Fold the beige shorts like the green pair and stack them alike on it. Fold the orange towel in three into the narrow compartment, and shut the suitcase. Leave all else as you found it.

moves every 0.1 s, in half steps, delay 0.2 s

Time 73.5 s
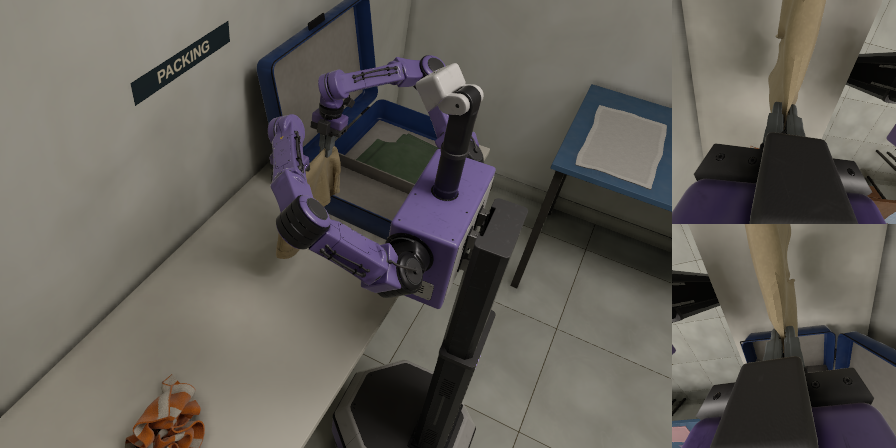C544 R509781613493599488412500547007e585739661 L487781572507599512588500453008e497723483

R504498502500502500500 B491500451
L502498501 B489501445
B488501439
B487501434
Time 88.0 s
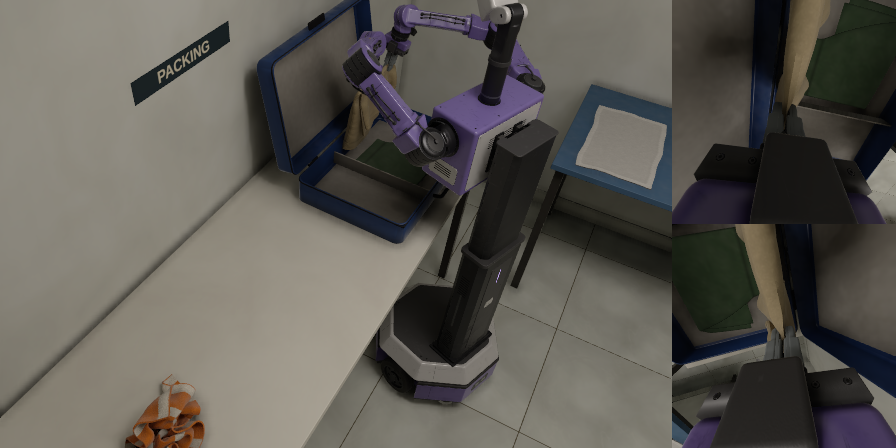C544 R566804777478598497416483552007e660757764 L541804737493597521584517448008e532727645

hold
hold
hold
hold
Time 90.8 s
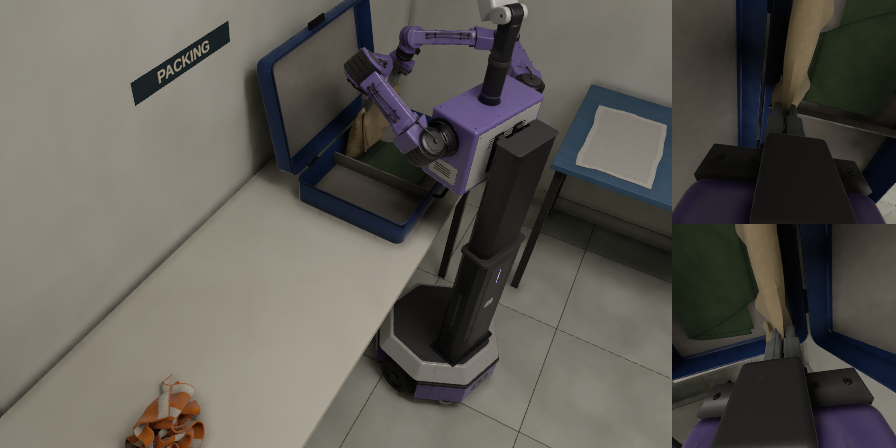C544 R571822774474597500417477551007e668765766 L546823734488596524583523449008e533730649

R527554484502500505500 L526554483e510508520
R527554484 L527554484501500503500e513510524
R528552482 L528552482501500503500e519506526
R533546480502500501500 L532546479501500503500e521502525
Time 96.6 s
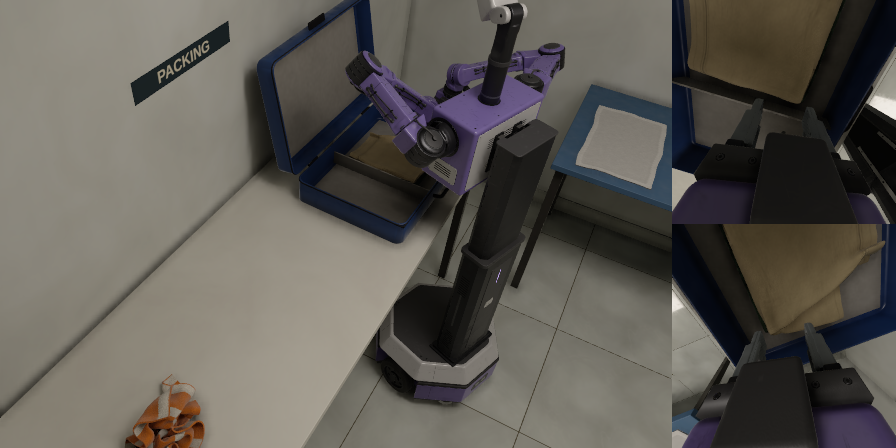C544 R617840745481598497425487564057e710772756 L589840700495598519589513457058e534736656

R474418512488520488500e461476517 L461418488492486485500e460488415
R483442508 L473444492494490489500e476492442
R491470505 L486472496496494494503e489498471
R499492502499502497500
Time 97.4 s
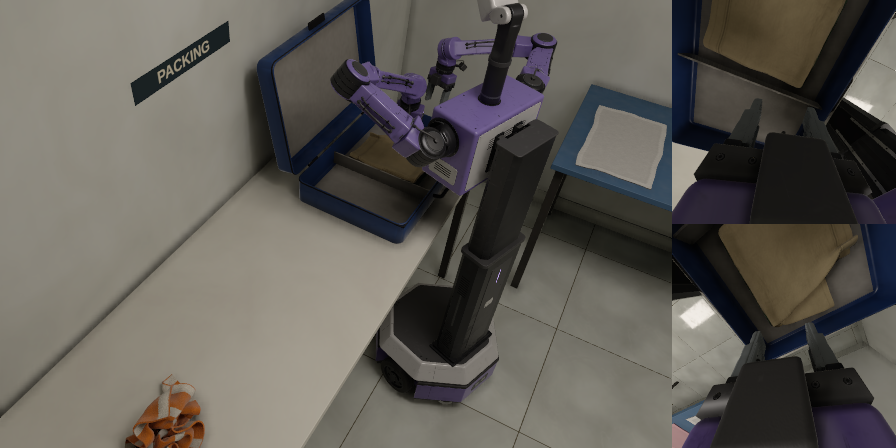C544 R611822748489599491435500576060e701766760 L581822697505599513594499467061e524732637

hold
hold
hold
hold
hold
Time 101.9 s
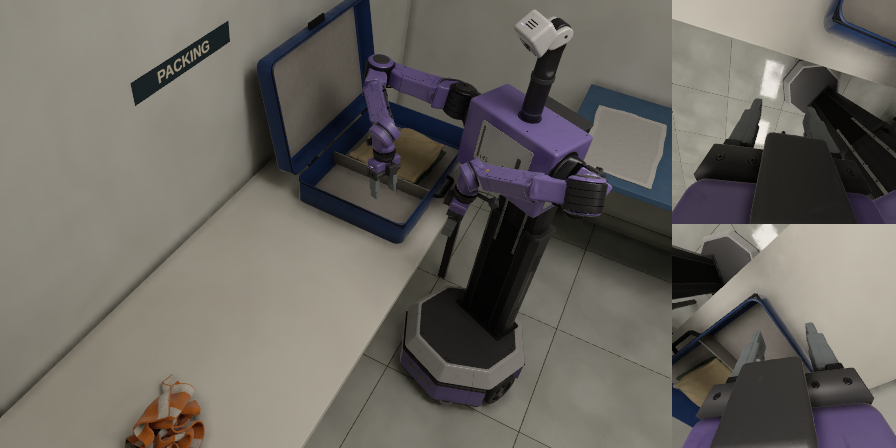C544 R557822615509599489421500438060e550766705 L606822582487599505538500592061e663732522

B490499562
R499500502 L499500502 B491499557
B493499552
B493499547
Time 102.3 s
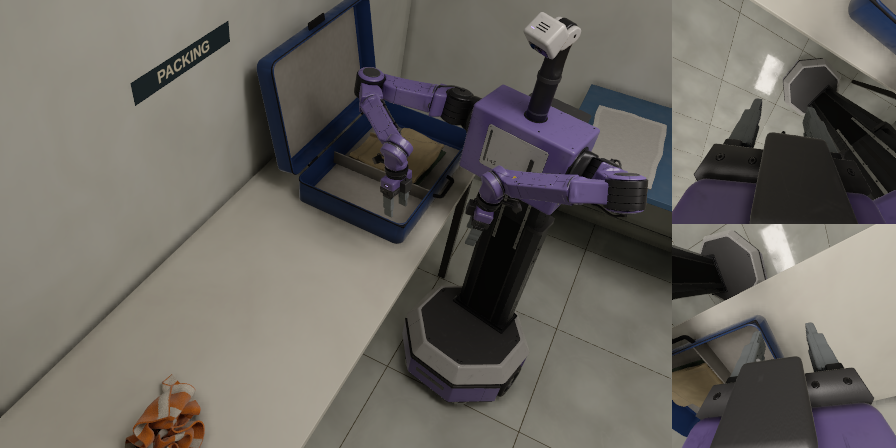C544 R567822596511599492436500423060e541766680 L622822573487599503518500598061e693732528

B494499542
B495499536
B496499530
R499500502 B496499523
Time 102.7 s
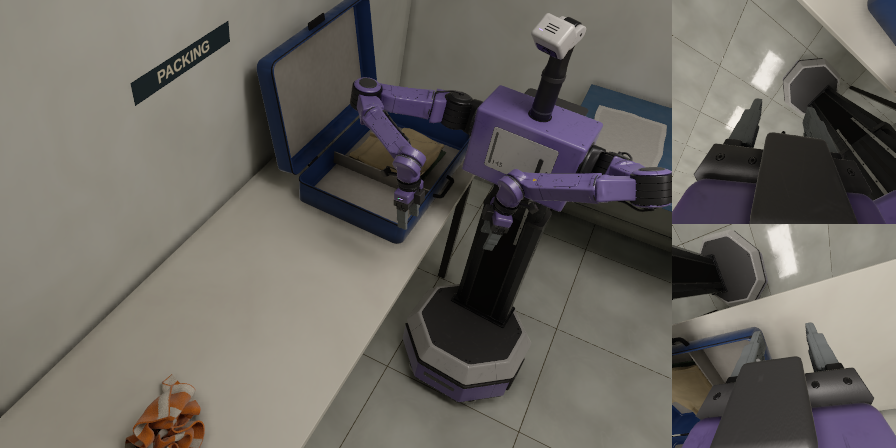C544 R575822585512599493447500416060e538766666 L633822570486599501505500600061e708732534

R499500502498502499500 B497499517
R498500504 L497500501 B499499511
hold
hold
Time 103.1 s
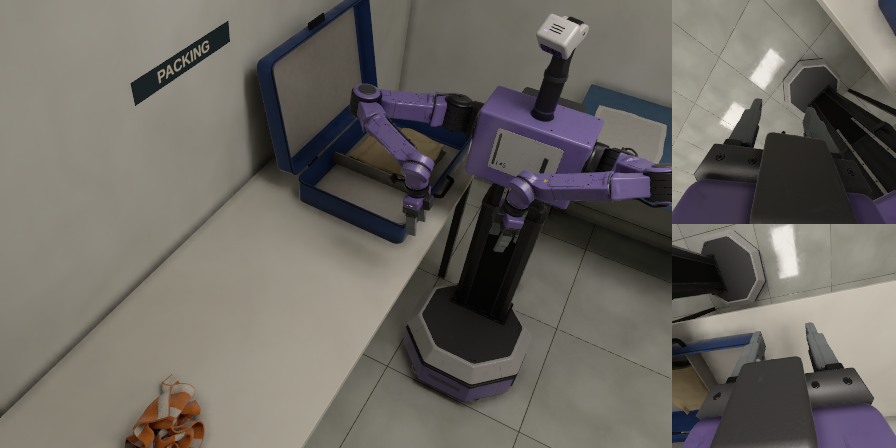C544 R580822581512599493451500413060e538766661 L638822569486599500499500600061e713732536

hold
hold
hold
B501500500
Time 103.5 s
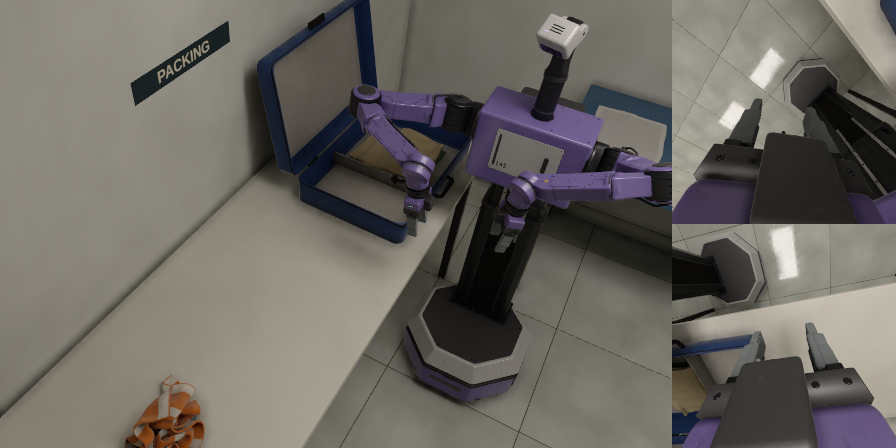C544 R580822580513599493452500413060e538766660 L638822569486599500498500600061e714732537

B506500500
B513500500
B521500501
B528500503
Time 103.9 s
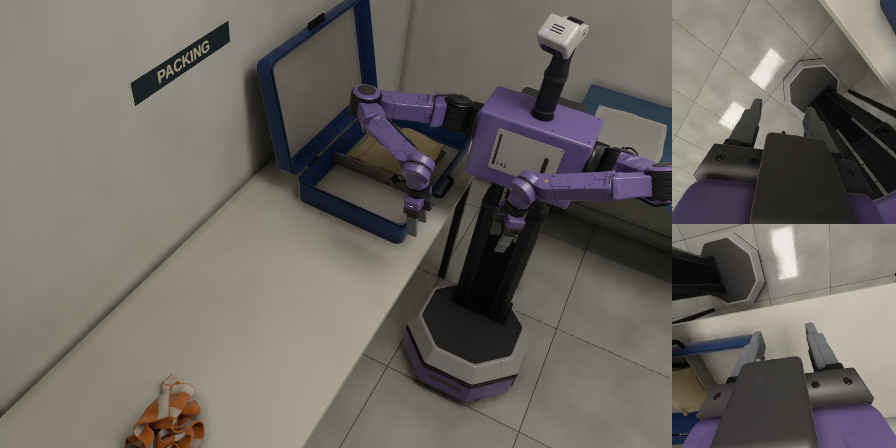C544 R579822580512599493451500413060e537766659 L638822568486599500499500600061e712732535

B535500504
B542501504
B548501504
B554501503
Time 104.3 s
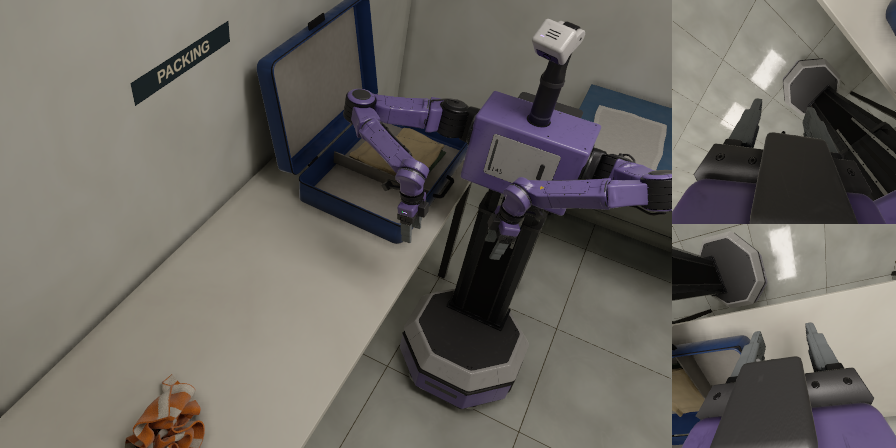C544 R574822572512599493451500413060e532766652 L632822560486599500499500600061e708732527

B559501501
B564501501
B569501500
B572500499
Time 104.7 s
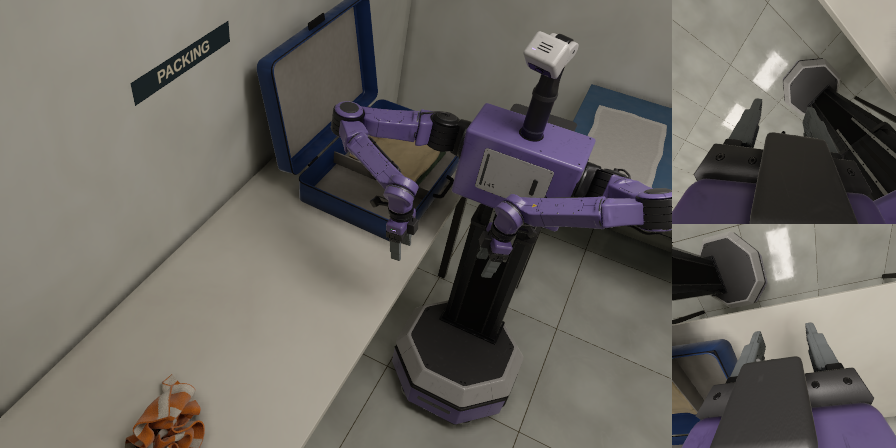C544 R564822553512599493451500413060e522766633 L623822541486599500499500600061e698732509

B575500498
B576500499
B578501500
B579500499
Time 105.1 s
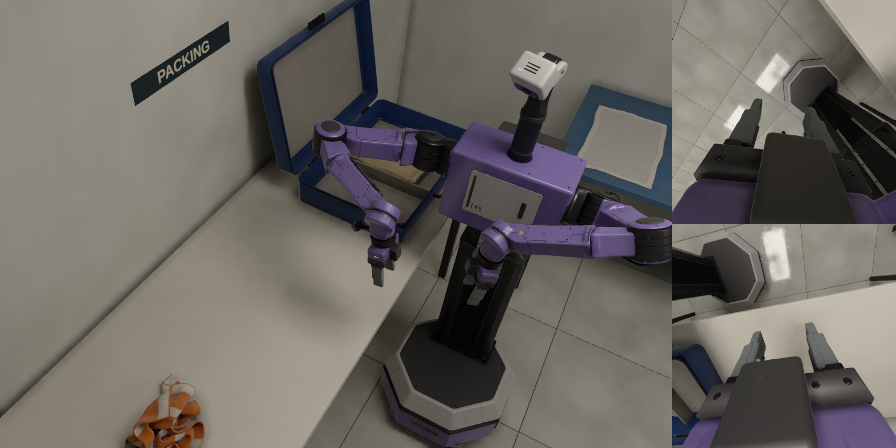C544 R549822524513599493451500413060e505766601 L607822513486599500499500600061e681732477

B579500498
B577500498
B575500500
B573500499
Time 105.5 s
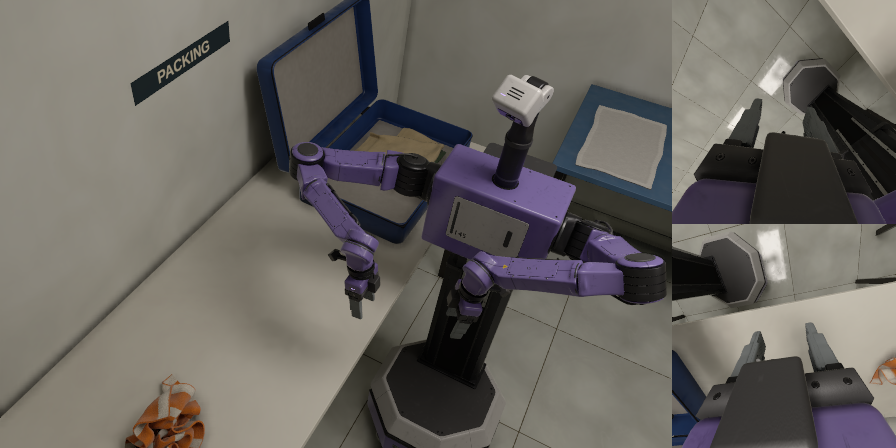C544 R533822496513599493451500413060e489766574 L591822485486599500499500600061e665732449

B571500499
B567500500
B562500500
B556500499
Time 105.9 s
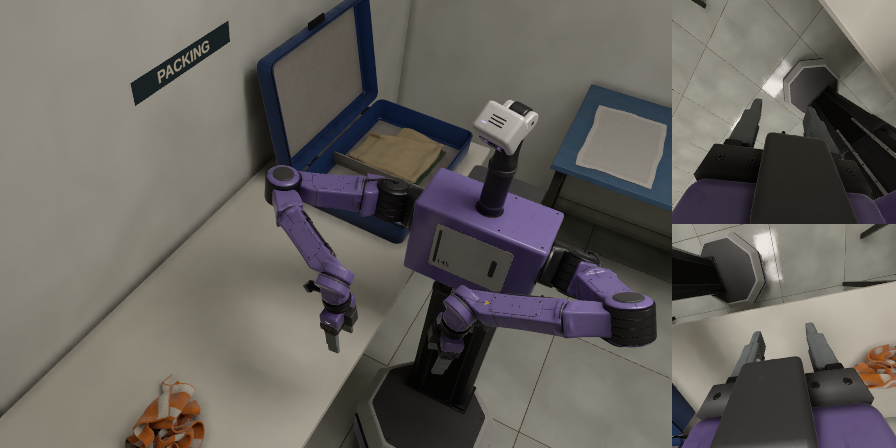C544 R519822471513599493451500413060e476766549 L577822459486599500499500600061e651732424

B551500499
B545500499
B539500500
B531500500
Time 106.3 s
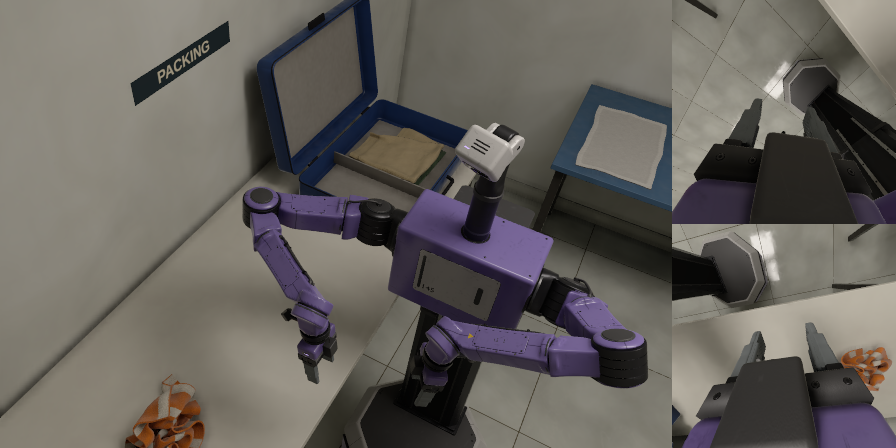C544 R509822453513599493451500413060e468766534 L567822442487599500499500600061e643732409

B524500500
B517500500
B510500500
B504500498
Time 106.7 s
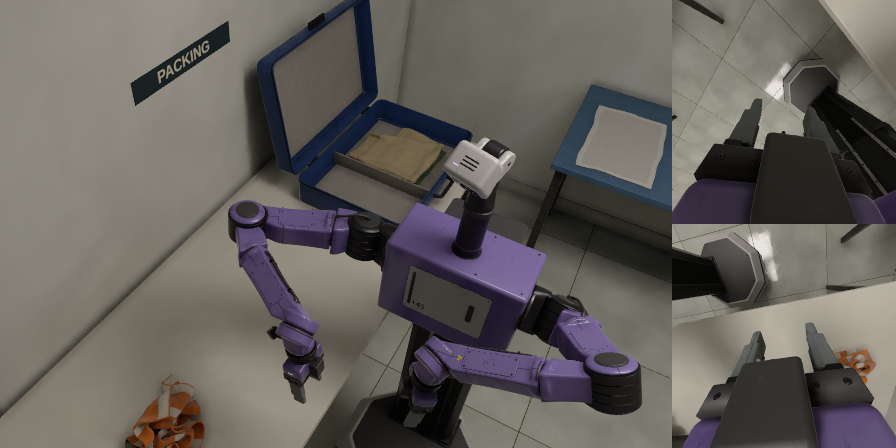C544 R502822441513599493451500413060e460766521 L560823429487599500499500600061e636732396

B502500491
B504500482
B508500472
B511500463
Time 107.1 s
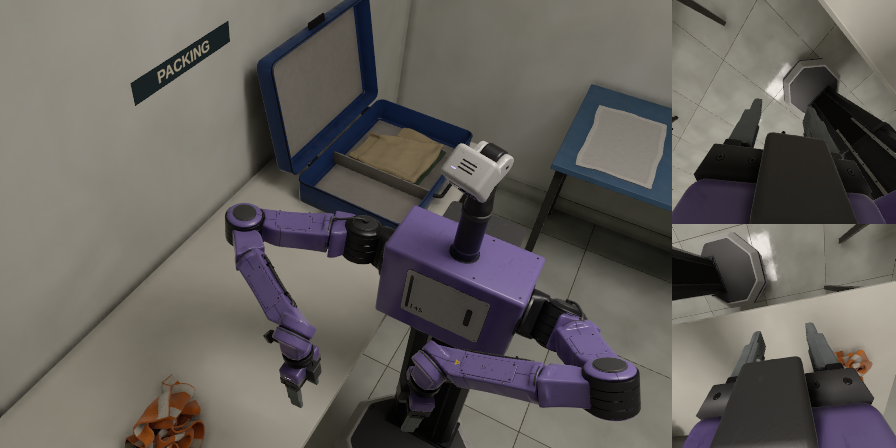C544 R501822441512599493450500413060e460766522 L559822428486599500500500600061e633732394

R496502498 B514500454
B517499446
R498500504 L499500502 B519499439
B521499432
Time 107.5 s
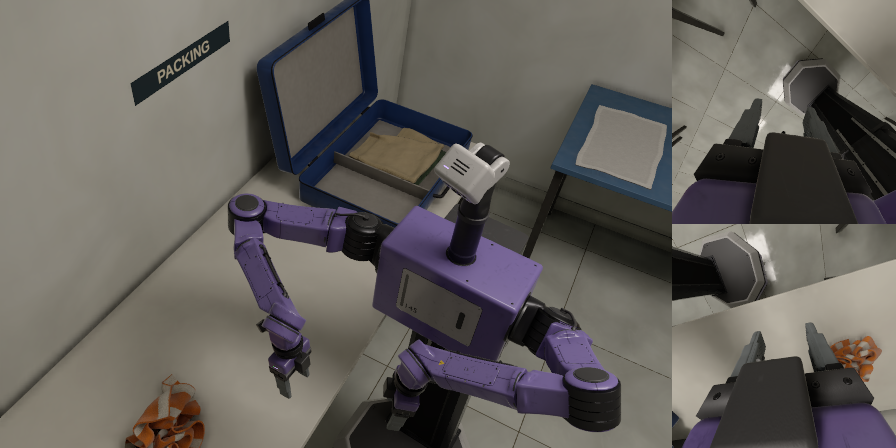C544 R492822447512599491441500419060e460766534 L548822428486599502511500599061e617732386

B522499427
L497500501 B524498421
B525498417
B526498414
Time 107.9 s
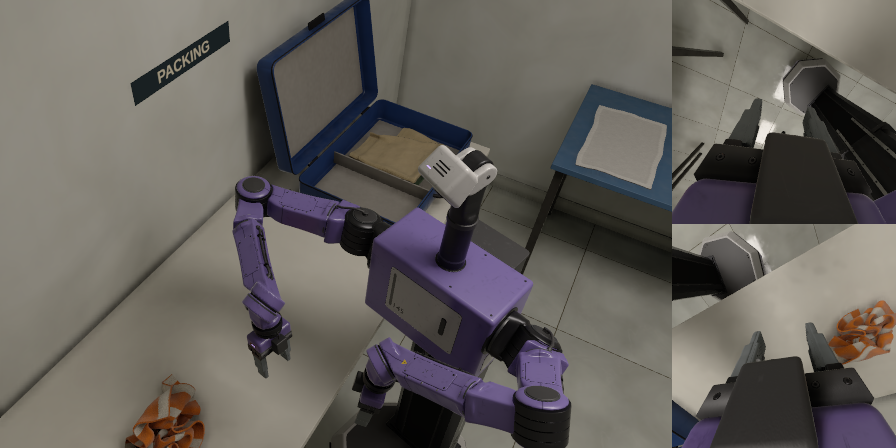C544 R479822461510599489426500432060e465766553 L530822432487599504530500595061e588732376

B527498413
B528498411
B528498411
B527498413
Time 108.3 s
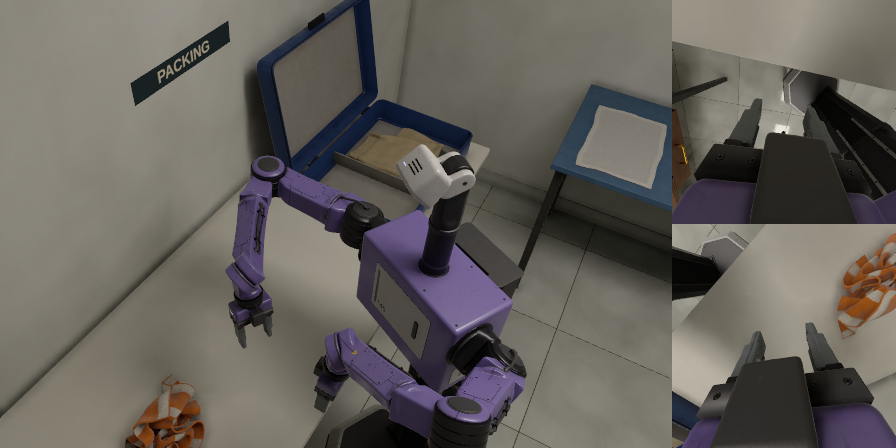C544 R467822479507599487414500449060e472766569 L511822439488599507549500587061e561732373

B526498415
B525498418
B524498422
B522498428
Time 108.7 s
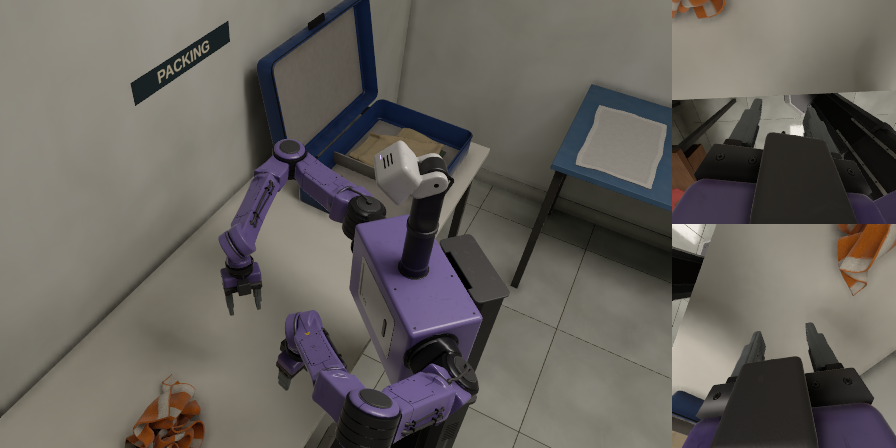C544 R458822505504599486403500474060e489766593 L490822455491599510571500570061e515732379

B520498435
B518499441
B516499449
B513499457
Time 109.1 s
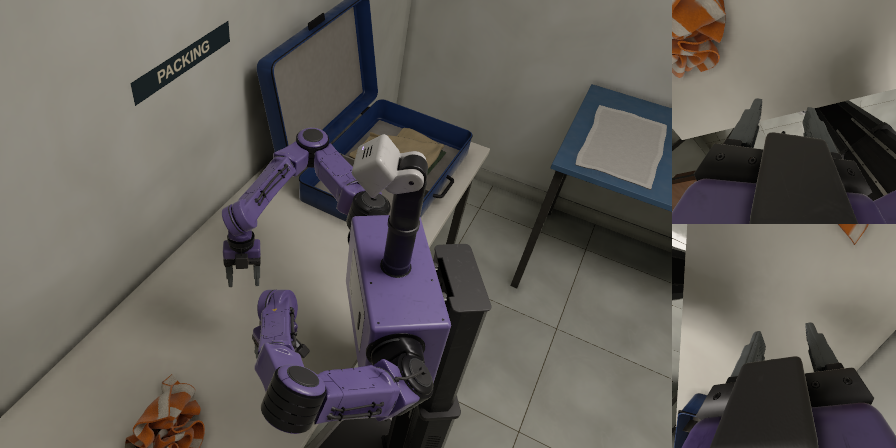C544 R456822525501599485400500494060e504766604 L478822469493599511584500555061e489732389

B511499466
R501498498 B508499475
B505499485
R500498496 L502500496 B502499493
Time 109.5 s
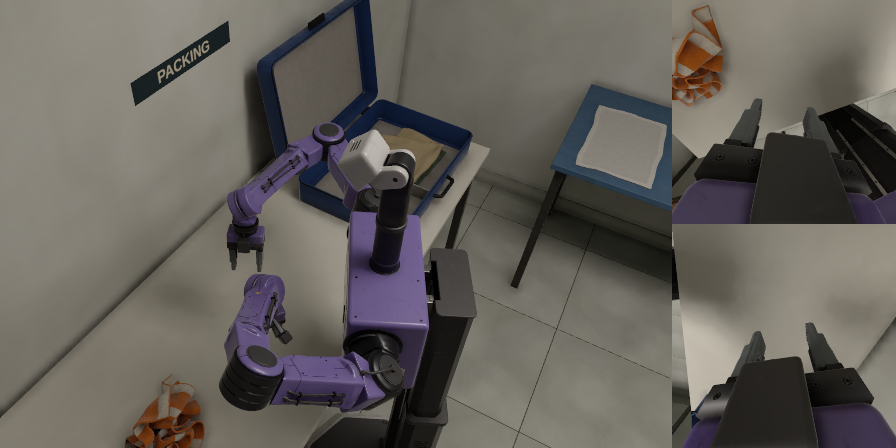C544 R457822536499599485400500506060e512766609 L472822479494599512589500545061e475732397

hold
hold
hold
hold
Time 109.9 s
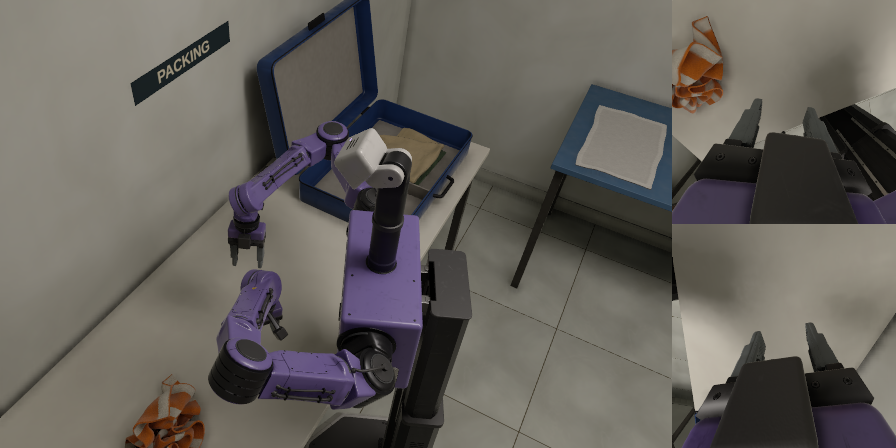C544 R457822538499599486400500508060e512766609 L471822480494599512590500543061e474732398

R497502496500502500500 L496502498500498500500 B500500500
R487510481500510500500 L482506483500492500500
R477518460500520500500 L465512466500482500500
R466526446500528500500 L451516453498476499500
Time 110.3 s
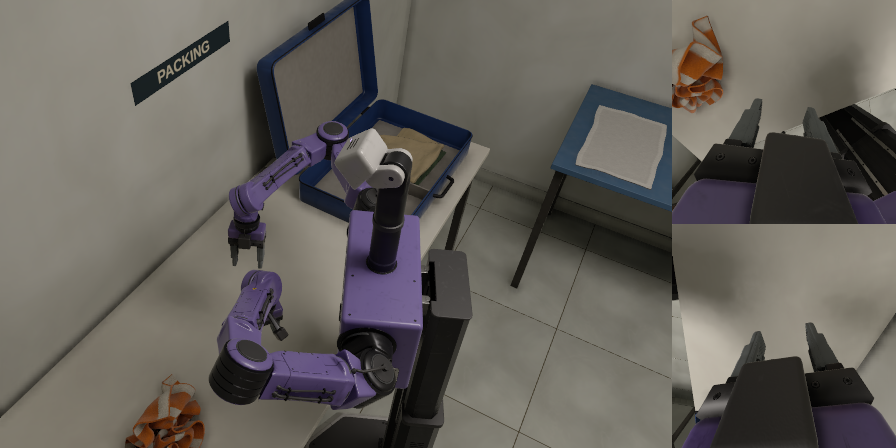C544 R457822537499599486400500508060e511766609 L471823480494599512590500544061e474732397

R462528440500532500500 L447520449499474497500
R462528440500532500500 L445520448499474497500e506518463
R463528443500532500500 L447520449498474499500e506520463
R463528443499532502500 L449520449498474499500
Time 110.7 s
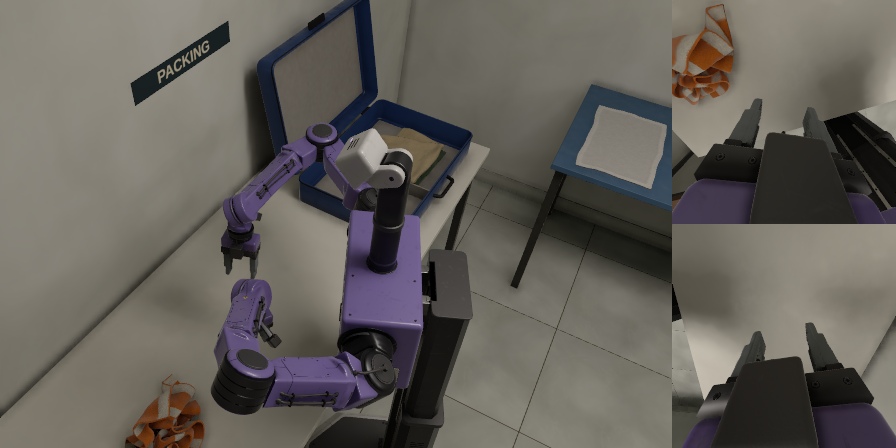C544 R451826529497599486403500524060e501765603 L463825472493599511583499555061e475734391

R464528441499532502500e445508457 L448520451498474499500
R464528441499532502500 L447520449498474499500
R462528440500532500500 L446518450498474499500
R463528443500532500500 L447518449498474499500
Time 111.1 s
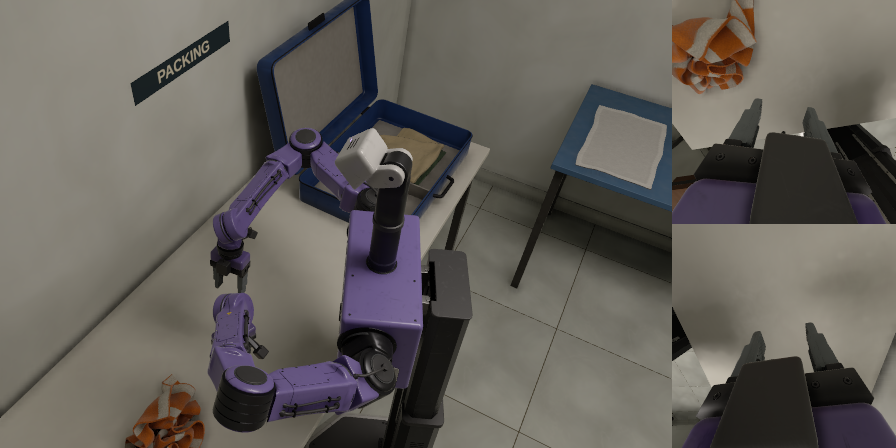C544 R446831520494599487408500540060e493765598 L455828465493599510575499566061e476736386

R463528443500532500500 L446518450498474499500
R463528443499532502500e456508444 L449520449498474499500e505518480
R464528441499532502500e459512441 L449520449498474499500e503518484
R464528441499532502500e460512439 L449520449498472499500e503516484
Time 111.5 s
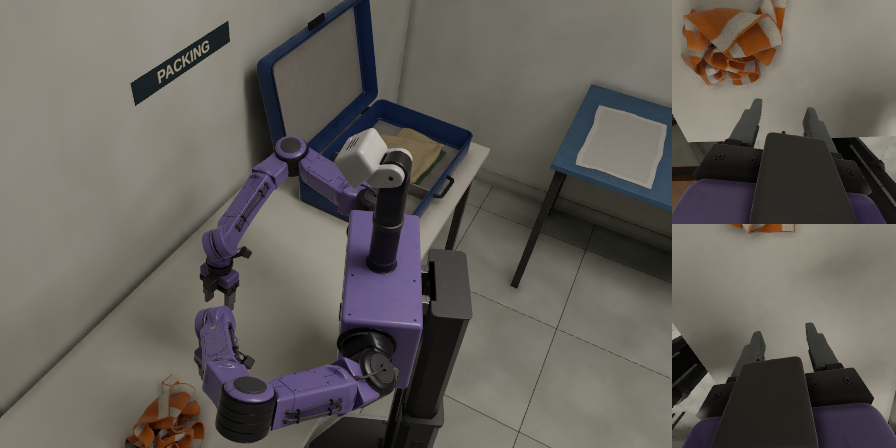C544 R439836510493599489418500557060e484766588 L445832456492599507564499577061e477738383

R463526443500532500500e463510437 L446518450498472499500e501514487
R463526443500532500500e466510436 L446518450498474499500e498514490
R465528444500532500500 L449518449498474499500e497516492
R465528444499532502500 L449518449498474499500e496514494
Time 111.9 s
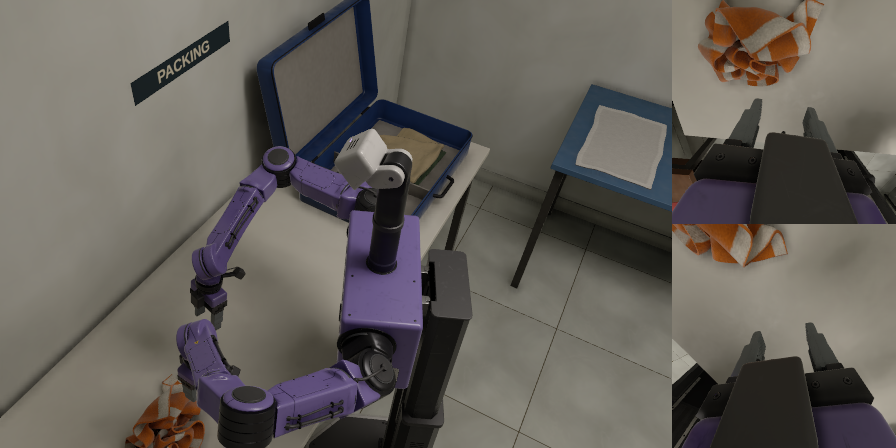C544 R432841499490599491432500573060e475768575 L435836447492600505549499587061e477742380

R466526446499530502500 L451518453498476499500e498512495
R476518462499520502500 L465514466497482501500e496510498
Le498506499
R498502495 L495500497499498502500
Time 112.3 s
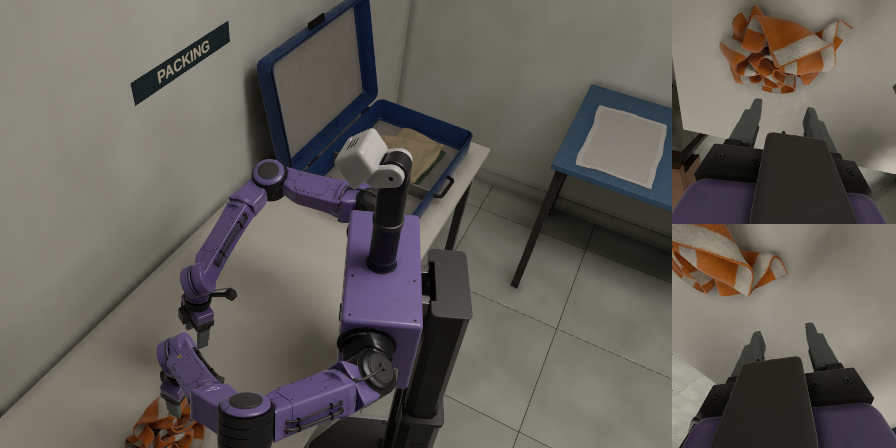C544 R425846489489599493447500585060e470770564 L426839438493600503535500594061e476744379

hold
L501498503
R498500499 L501500498503500499497
R493508497500494500500 L497504492509496495500
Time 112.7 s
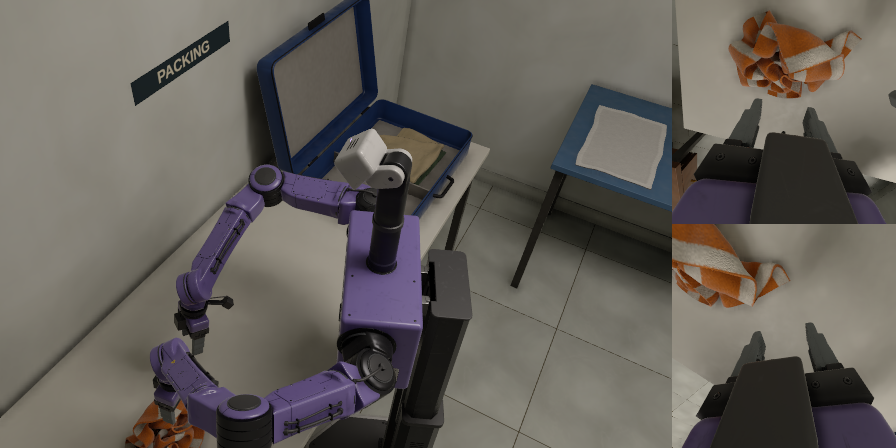C544 R425847488488599493449500586060e470771563 L425839437492600502533500594061e476745379

R487516494499488502500 L496506485518494491500
R486524493499482502500 L496506480525492490500
R484526492499480502497 L497506479527492489497
R484526492497480501500 L495506478527492489500
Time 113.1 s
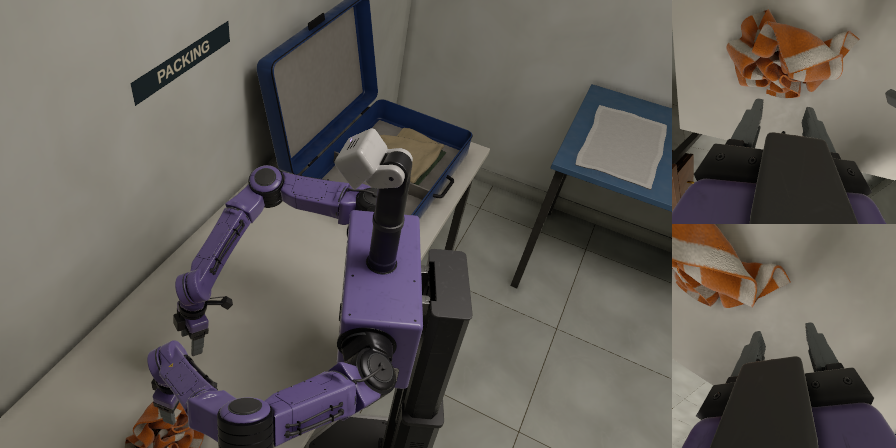C544 R423848487488599492445500584060e470772562 L424840436495600508531494595058e478748375

R484524492497480501500 L494508480528492487500
R484524492497480501500 L494506480528492487500
R484526492499480502500 L496506480526492486496
R484526492498480504500 L494504480526492488500
